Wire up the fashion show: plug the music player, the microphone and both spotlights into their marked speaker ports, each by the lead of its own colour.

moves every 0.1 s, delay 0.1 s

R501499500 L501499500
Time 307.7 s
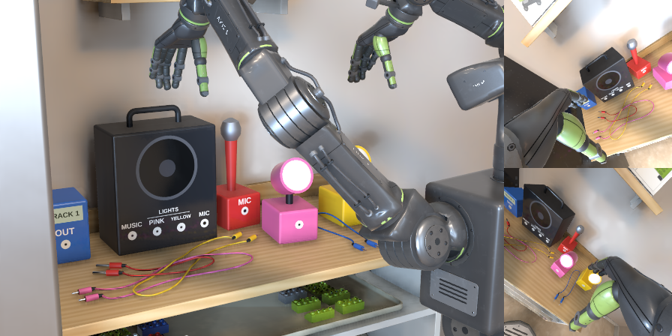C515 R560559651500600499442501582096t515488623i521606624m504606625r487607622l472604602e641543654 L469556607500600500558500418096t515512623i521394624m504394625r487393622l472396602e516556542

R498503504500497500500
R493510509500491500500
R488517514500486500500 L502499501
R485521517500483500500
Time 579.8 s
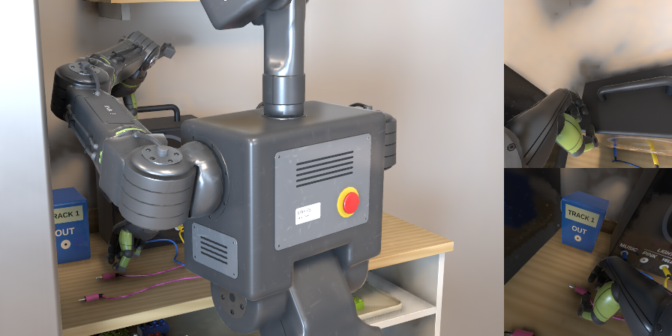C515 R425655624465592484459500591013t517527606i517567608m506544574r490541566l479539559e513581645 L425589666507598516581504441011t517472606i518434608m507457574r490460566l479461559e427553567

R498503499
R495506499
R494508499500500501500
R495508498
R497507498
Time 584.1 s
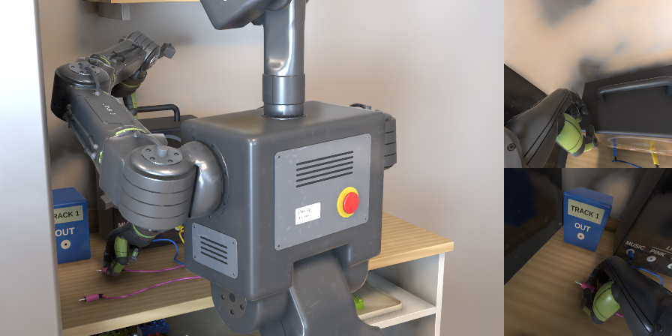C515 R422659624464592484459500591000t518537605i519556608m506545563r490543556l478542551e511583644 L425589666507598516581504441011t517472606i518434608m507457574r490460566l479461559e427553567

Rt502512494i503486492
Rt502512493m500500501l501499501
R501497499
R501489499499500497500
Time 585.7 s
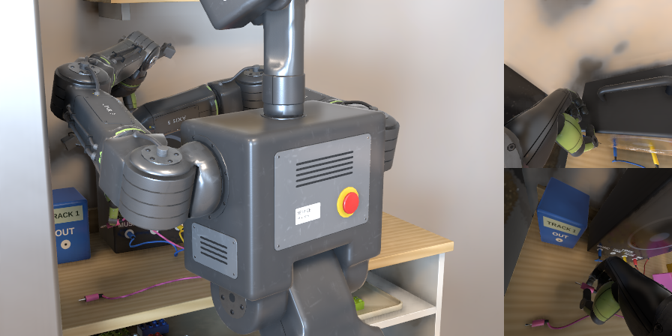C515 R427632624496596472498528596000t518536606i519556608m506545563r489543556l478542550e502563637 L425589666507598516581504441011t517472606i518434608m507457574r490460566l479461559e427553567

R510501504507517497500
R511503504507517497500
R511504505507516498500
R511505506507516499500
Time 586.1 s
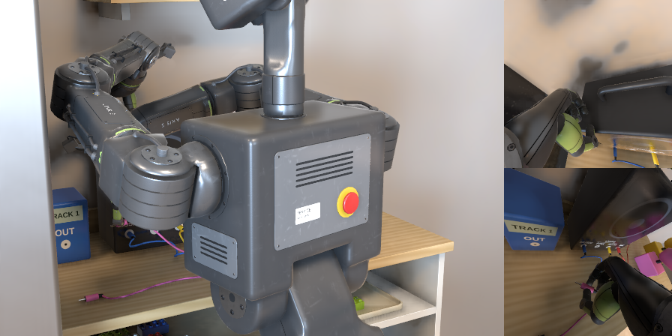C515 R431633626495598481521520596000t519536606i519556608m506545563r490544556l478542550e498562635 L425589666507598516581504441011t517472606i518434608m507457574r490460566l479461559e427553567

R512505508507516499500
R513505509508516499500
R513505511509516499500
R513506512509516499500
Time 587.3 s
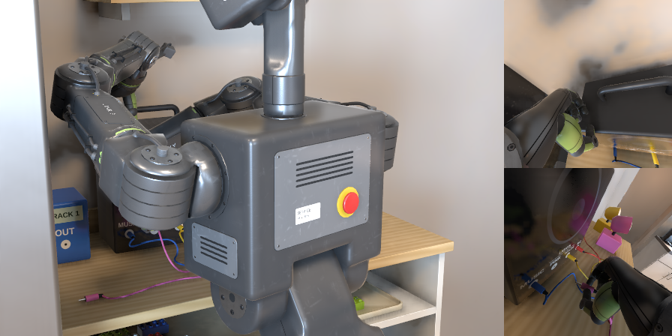C515 R447642644497597525580488559000t519536606i519556608m506545563r490544556l478542550e495569633 L425589666507598516581504441011t517472606i518434608m507457574r490460566l479461559e427553567

R503504512507508500500
R501503507
hold
hold
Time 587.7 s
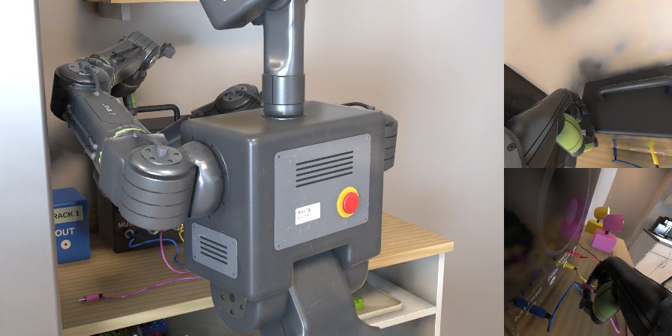C515 R449644651500593537588482544000t519536606i519556608m506545563r490544556l478542550e494572632 L425589666507598516581504441011t517472606i518434608m507457574r490460566l479461559e427553567

hold
R501498499
R501499500
R499502506502499501500
R498507512503497502500 L501500499
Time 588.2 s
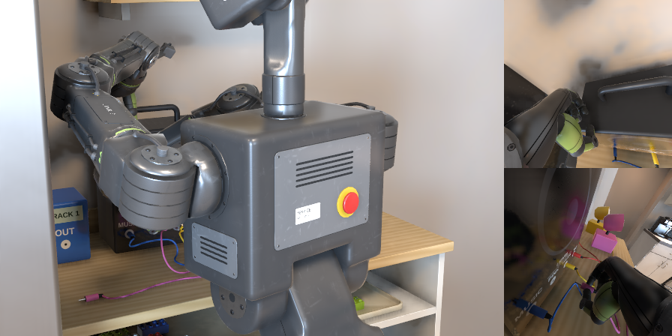C515 R449644652500593537588482545000t519536606i519556608m506545563r490544556l478542550e494572632 L425589666507598516581504441011t517472606i518434608m507457574r490460566l479461559e427553567

R496511515503497502500 L501501499
R495513515503499502500 L501502498
R494512512 L500502498
R494510510502500501500 L500502498
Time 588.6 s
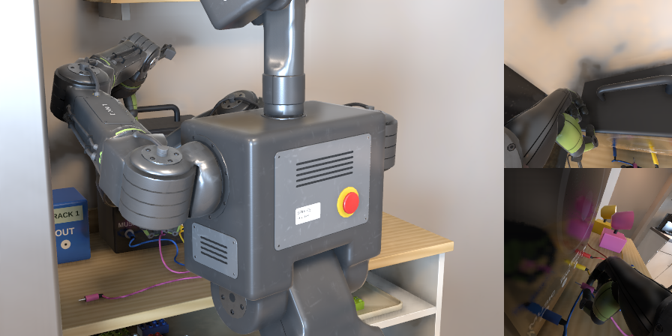C515 R447650659497591541587482546000t519536606i519556608m506545563r490544556l478542550e493575631 L425590666507598516581504441011t517472606i518434608m507457574r490460566l479461559e427553567

R495506508e499513497 L500502498
R497502505e500513499 L501503498
R499500504e502509500 L501504499
R498499504502499501500e501508500 L500505499
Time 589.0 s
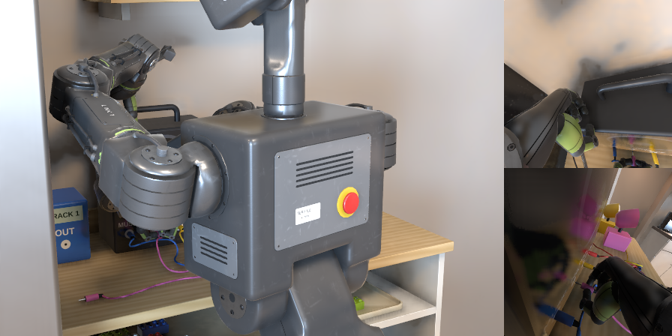C515 R445652662496591542587482546000t519536606i519556608m506545563r490544556l478542550e492581630 L425591666507598516581504441010t518471605i518434608m507457574r490460566l479461559e427554567

R498499503504499502500 L500506499
R499500502505499503500 L500507499
R500500501504499502500
R500499501t501514492i503485490 Lt499502503i499500500
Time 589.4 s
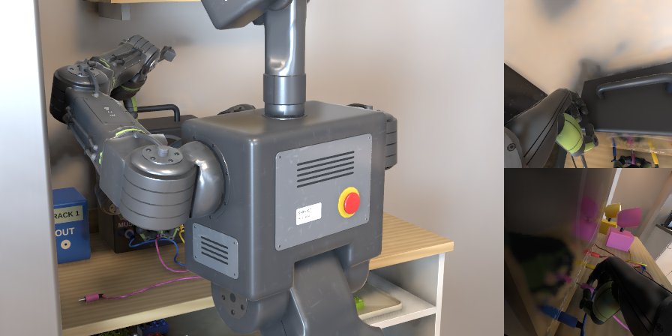C515 R444652663493588547587482546000t519536606i519556608m506545563r490544556l478542550e493582631 L425591665507598517581504441010t518471605i518434608m507457574r490460566l479461559e427554567

Rt501517490i504483488
Rt502520488i504480485 Lt499503504
Rt503524484i505477481
R499499501501500501500t504526481i506475478 L500508499
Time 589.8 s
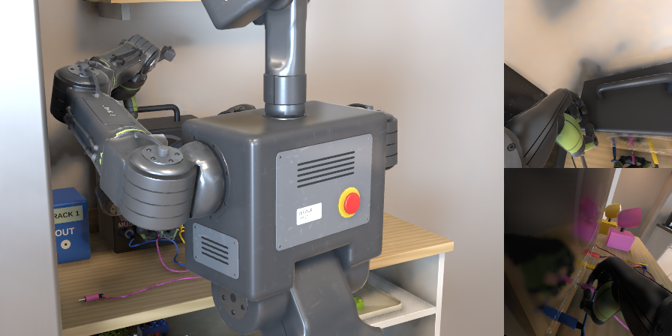C515 R444652664493588548587482546000t518536606i519556608m506545563r490544556l478542550e493583631 L425591665507598517581504441010t518470605i517434608m507457574r490460566l479461559e427554568

R498498503503500502500t504527480i506474477 L500509499t499504504
R497498504504500502500 L500511499
R497497505504500502500 L500512500t498505504
R496497507504502502500e498506497 L500512500t498505505
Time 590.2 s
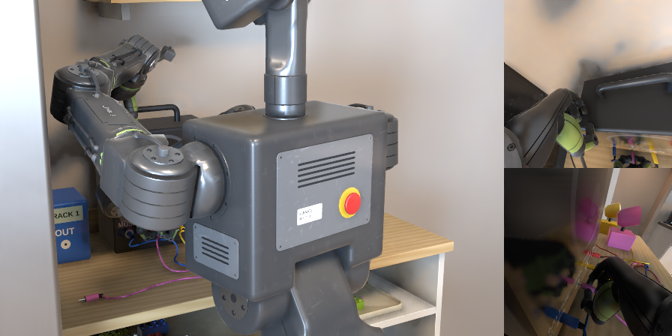C515 R444652664491586550587482546000t517536606i519556608m506545563r490544556l478542550e493583630 L425591665507598517581504442009t518470605i517434608m507457574r490460566l479461559e427554567

R495497508503504501500e497511495 Lt498506505
R494497508502505501500e495511493 L500512499t497506505
R493497510501505501500e493508491 Lt497507506
R493496511501504501500e494507492 Lt497508506
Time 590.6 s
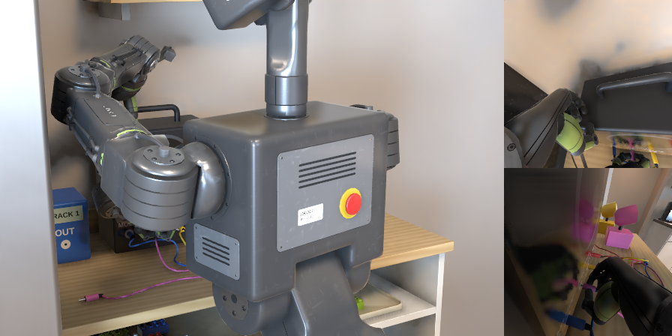C515 R443652666493584554590482540000t515537605i518557608m506545563r490544556l478542550e492587629 L426591665507598517581504442009t519469605i517434608m507457574r490460566l479461559e427555568

R493497511e494505493 Lt496509506i500501500
R495498509501501500500e495504494 L500512499t496510506
Re498503497
R498498507501498500500 L499513501t495512506
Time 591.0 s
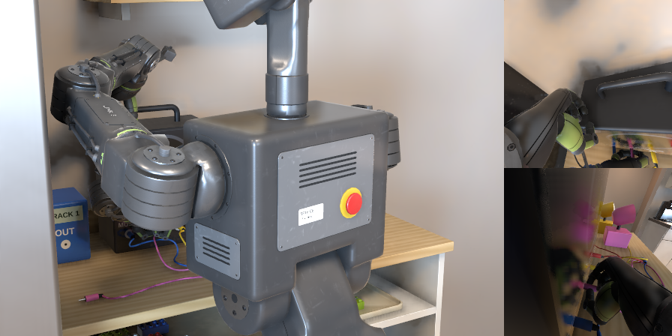C515 R442652667494584554591482537000t514538605i518558608m506545563r490544556l478542550e490589626 L426591665507598517581504442007t519468605i517435608m507457574r490460566l479461559e427554567

R500498504500496500500 Lt495513505
R501498502500495500500 Lt494513505
R502498500499494500500 L500513501
R502498499 Lt494511505
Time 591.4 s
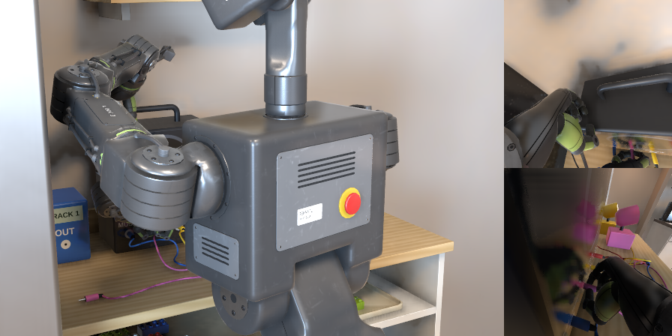C515 R442652667491584554589482542000t515538605i518558608m506545563r490544556l478542550e492588628 L425591665508598517581504442011t518472605i517435608m507457574r490460566l479461559e427554567

R502498499500498500500 Lt495509504
hold
R501498500 Lt496508503
Rt505523484i506475481 L500512498t496507503i500499500
Rt502510494i502488494 L501510498t496506502
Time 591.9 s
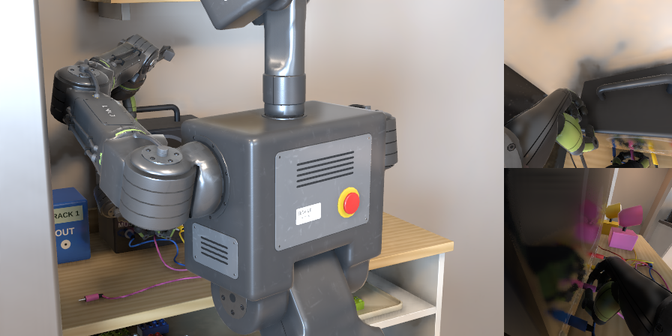C515 R442652667490584553588482545000t516538605i519557608m506545563r490544556l478542550e494587631 L425591666508598517581503442013t517473604i518435607m507457574r490460566l479461559e427554568

R500498499t500499500i500501500 L501506498
R500499499t500498500i500503500 L501503498t496507502
Rt500496500i499505500 L501499498
Rt501491501i499509499m500499504r500498503l500499503 L501494498
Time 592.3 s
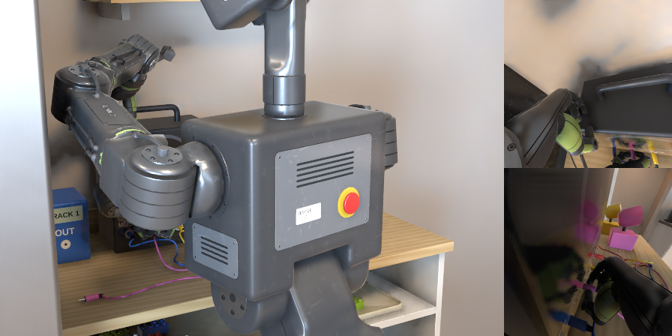C515 R442652667490584553588482545002t515535605i518560608m506545563r490544556l478542550e494587631 L425591666508598516581503442015t515475605i518434608m507457574r490460566l479461559e427554568

Rt502491502m500498507r500499503 L501490498t499504501
R502494495t502495501i500504500m500498507r500498506l501498506 L501485498t502497501
R504489490t501499500m500500506r500499504l501499503 L501483498t504493500
R504487488i500499500m500501504 L501488498t503493500
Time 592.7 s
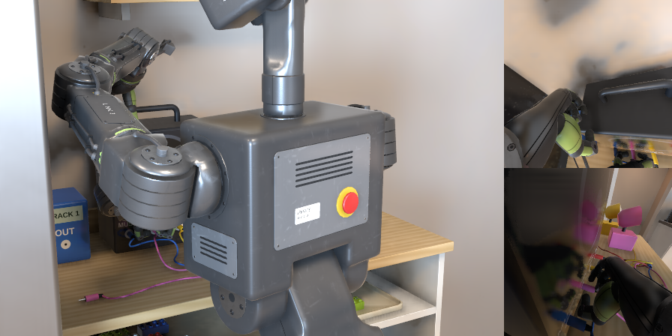C515 R442651666490584553588482545014t517526607i517567608m506543569r490542560l478540554e494586631 L425588666507598516581503441019t514479606i517434608m507457574r490460566l479461559e428553568

R504488489t500501500m500501503r500500502l500500502 Lt502496500
R507485494499498501500r500500502
R511481500498494502500m500500501r500500502 L500499499
R520477506498491502500r500500502l501500502
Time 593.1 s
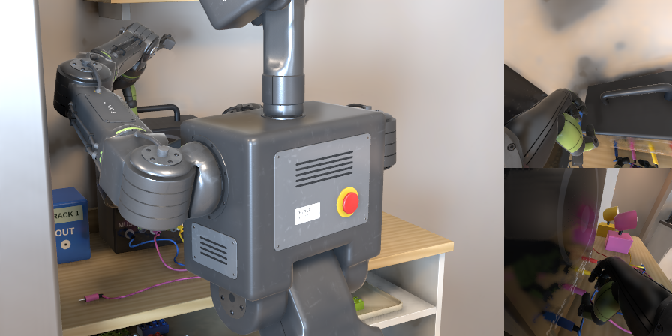C515 R445644662487584552587484547013t517527607i517567608m506544574r490541563l478540558e497582634 L425585666507598516581504441012t517472607i517434608m507457574r490460566l479461559e429552568

R529475510498489502500e538471526
R537473513498488501500e545464525
R543473515498487500500r500499501e554465523 L501498498
R544472515498487500500e559470519 L504494495
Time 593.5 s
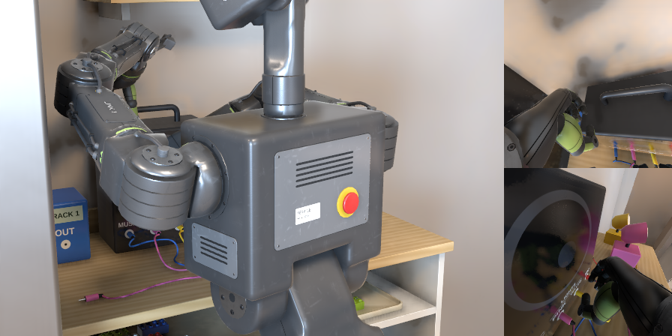C515 R457634668477585547577487562012t517527607i517567608m506543574r490541565l479539559e513569645 L425585666507598516581504441012t517472607i517434608m507457574r490460566l479461559e429552568

R544473514499487499500 L510489492
R543472514499485498500 L518488488e500489496
R541470514499484498500e570488504 L526491483e499488494
R540468513500484497500 L533491479
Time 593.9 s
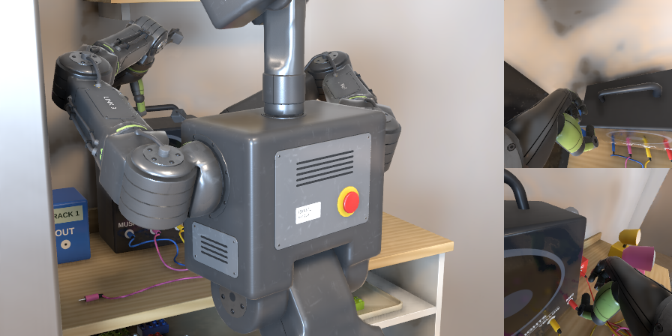C515 R476622675468587539562488578012t517527607i517567608m506543574r490540566l479539559e540558652 L431581663507598516581504441012t517472607i517434608m507457574r490460566l479461559e428548566

R539467512500484497500 L536491477
R538465513499485497500 L535489477
R537466514499486497500 L532488479
R535468513499488498500 L527490483
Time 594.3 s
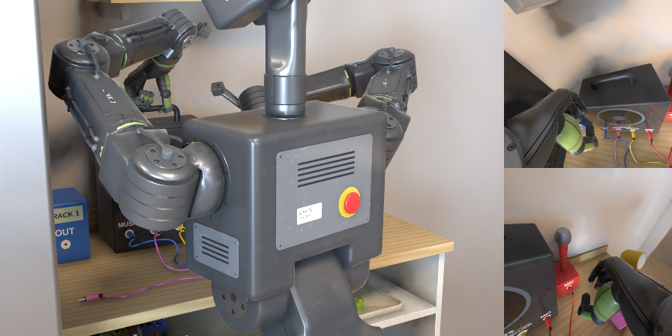C515 R491609681464588531544487589012t517527607i517567608m506543574r490540566l479539559e572556649 L445578655507598517581504442012t517472607i517434608m507457574r490460566l479461559e428543563

R533471512499490498500 L523492486e508490500
R528475510499493499500 L518495489
R523478509499495499500 L514495491
R518483507500497499500 L508497494
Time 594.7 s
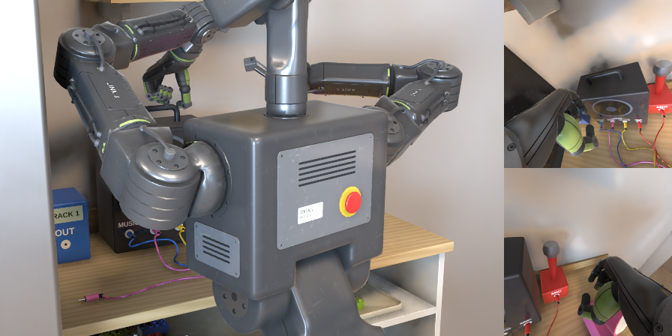C515 R507596687462589523529488595012t517527607i517567608m506543574r490540566l479539559e592561641 L457574649507598516581504441012t517472607i517434608m507457574r490460566l479461559e430539563

R514487505500498500500
R508492502
R503496500
L500499498
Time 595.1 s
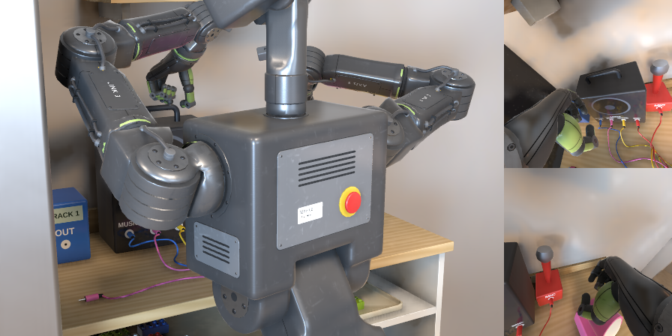C515 R512591690461590521526489596012t517527607i517567608m506543574r490540566l479539559e598565638 L458574648507598516581504441012t517472607i517434608m507457574r490460566l479461559e431539563

R500499498
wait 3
R499498497
hold
hold
R500499498
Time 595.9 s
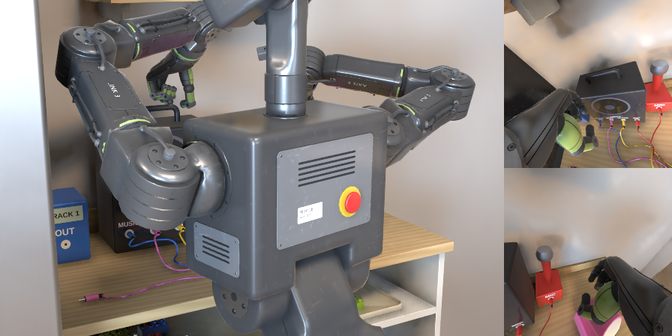C515 R512591689462590521526488596012t517527607i517567608m506543574r490540566l479539559e598565638 L458574648507598516581504441012t517472607i517434608m507457574r490460566l479461559e431539563

hold
B500498500
B498489500
B496477500
B495465500
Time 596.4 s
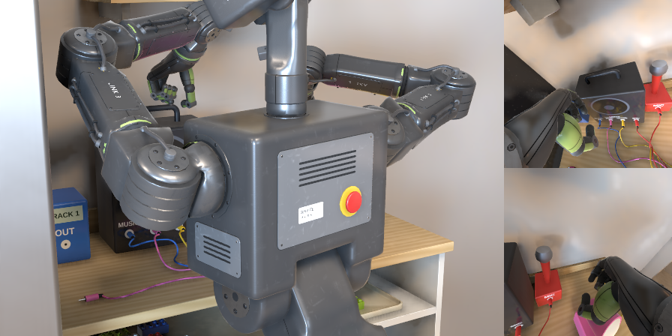C515 R513591690462590522526488596012t517527607i517567608m506543574r490540566l479539559e599565638 L459574649508598516581503441012t517472607i517434608m507457574r490460566l479461559e432539564

B495459500
B494458500
B495464500
B496475500
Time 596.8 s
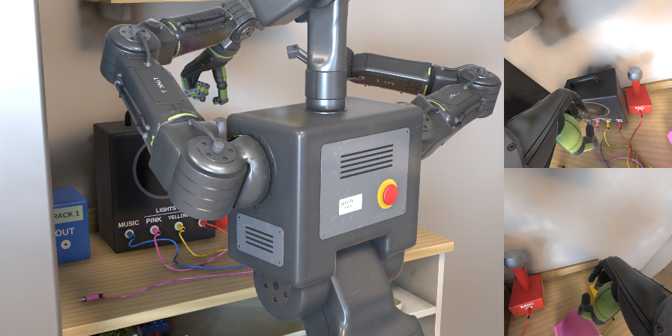C515 R530592701461590521527489596012t517527607i517567608m506543574r490540566l479539559e614565647 L476574661507599516581504441012t517472607i517434608m507457574r490460566l479461559e447539573

R493496494501499499500 B498489500
hold
hold
R500498498
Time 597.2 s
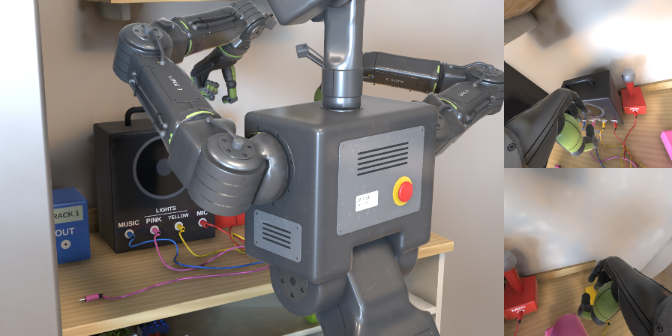C515 R532591703462590521525488596012t517527607i517567608m506543574r490540566l479539559e618564652 L478574662507598516581504441012t517472607i517434608m507457574r490460566l479461559e451539576

hold
hold
hold
hold
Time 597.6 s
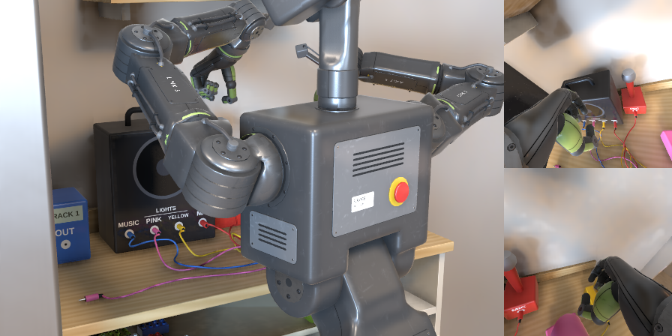C515 R534592703461590521526488596012t517527607i517567608m506543574r490540566l479539559e619565651 L479574662507598516581504441012t517472607i517434608m507457574r490460566l479461559e452539577

hold
hold
hold
L502501499
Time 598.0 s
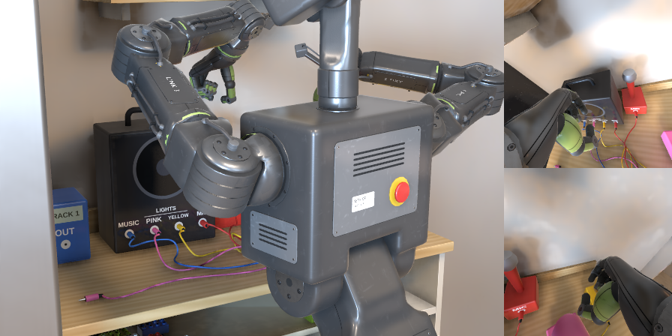C515 R533591703462590521526488596012t517527607i517567608m506543574r490540566l479539559e619565651 L478574662507598516581504441012t517472607i517434608m507457574r490460566l479461559e452539576

L502508500500501501500
L501518500499502501500e496514505
L501529500499504500500e492523508
L502538500499506500500e490529508
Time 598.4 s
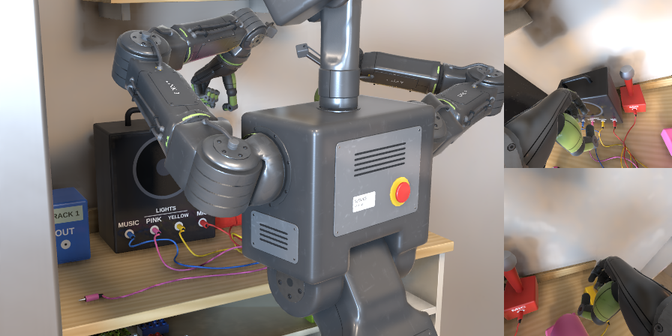C515 R533591703461590521526488596012t517527607i517567608m506543574r490540566l479539559e619565651 L479580663507599515580504440012t517472607i517434608m507457574r490460566l479461559e451541577

L505546499499507500500e490535509
L511552497500508499500e490542509
L517555494501509498500e490549507
L521557490501510498500e492553505
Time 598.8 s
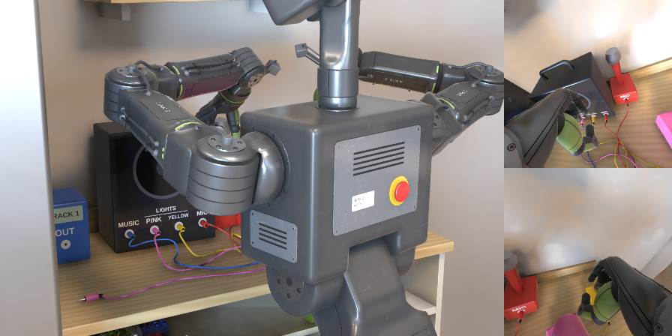C515 R533591703462590521526488596012t517527607i517567608m506543574r490540566l479539559e619565651 L483601663509599513572503431012t517472607i517434608m507457574r490460566l479461559e446556580

L526555486501511497500e494554502
L530551483503511495500e496553498
L532546480503510493500e498553495
L532537479504509492500e501550493
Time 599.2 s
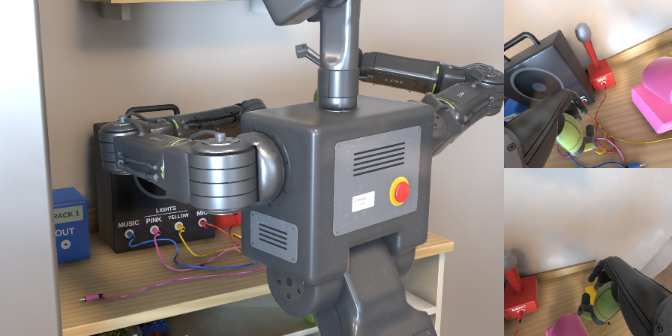C515 R533592703462590521526488596012t517527607i517567608m506543574r490540566l479539559e619565651 L495625657517598514561501420012t517472607i517434608m507457574r490460566l479461559e443579581

L532530479504508493500e503546491
L529523480504507493500e505539491
L525517482503506493500e505533491
L519511485503504494500e505526492
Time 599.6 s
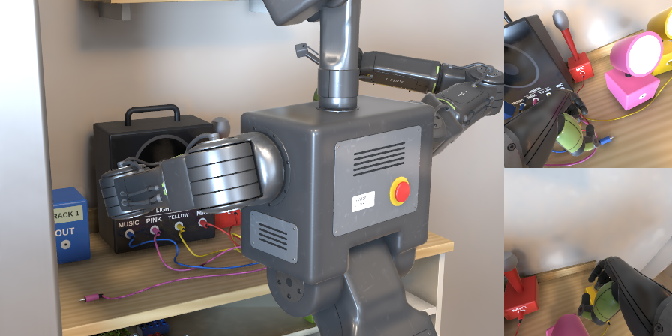C515 R533591703462590521526488596012t517527607i517567608m506543574r490540566l479539559e619565651 L509637649529594517551500414012t517472607i517434608m507457574r490460566l479461559e443599577

L513506489502502496500e504517494
L507503493501501498500
hold
hold
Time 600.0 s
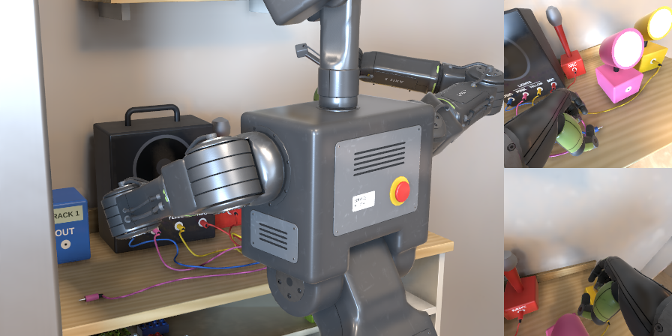C515 R533591703462590521526488596012t517527607i517567608m506543574r490540566l479539559e619565651 L514640646534592519548500413012t517472607i517434608m507457574r490460566l479461559e445607574

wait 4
L499498499
hold
hold
L500499498
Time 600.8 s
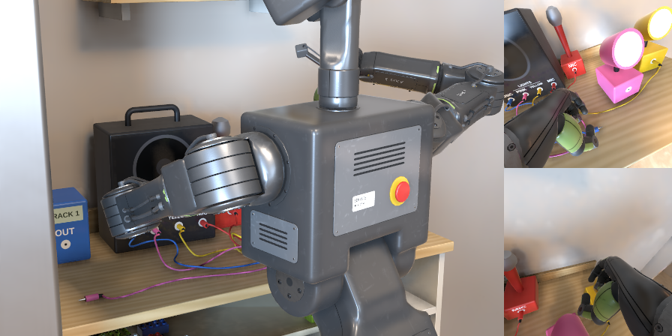C515 R533591703462590521526488596012t517527607i517567608m506543574r490540566l479539559e619565651 L514640646534592519548500413012t517472607i517434608m507457574r490460566l479461559e445607574

Le505511498
Le511525493
L501499498e516532491
L501498499e519532490
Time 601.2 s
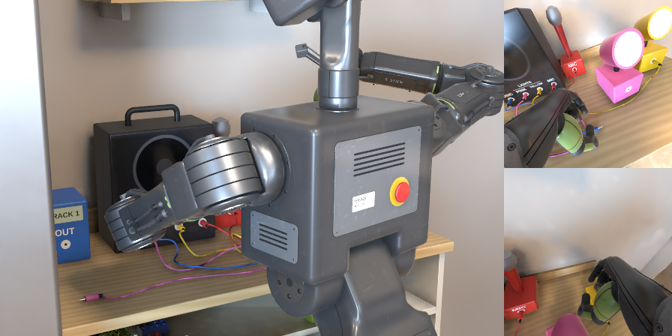C515 R533591703462590521526488596012t517527607i517567608m506543574r490540566l479539559e619565651 L514640646534592519548500412012t517472607i517434608m507457574r490460566l479461559e447612573

Le522531490
L500498499501500500500e524529489
Le525527489
Le521520492
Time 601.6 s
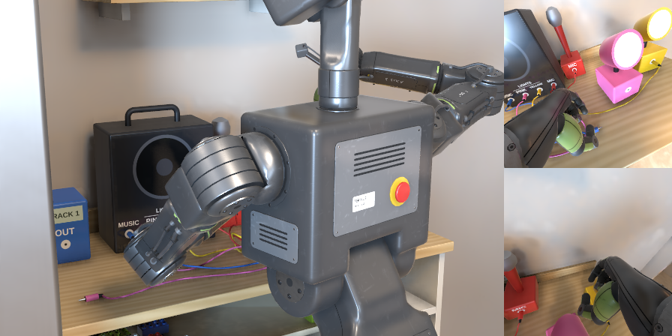C515 R533591703462590521526488596012t517527607i517567608m506543574r490540566l479539559e619565651 L514640646534592519548500412012t517472607i517434608m507457574r490460566l479461559e455626568

hold
hold
hold
L500501498t500501500
L501509496503500500500e494501495
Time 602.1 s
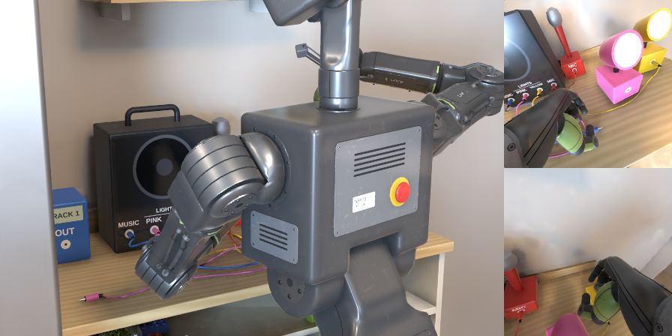C515 R533591703462590521526488596012t517527607i517567608m506543574r490540566l479539559e619565651 L514640646534592519548500412012t517472607i517434608m507457574r490460566l479461559e461631566

L501519495505500501500e487501491
L499526497502500500500e484495495
L499527501498500499500e490495499
R500499499 L499523502497500499500e498499500
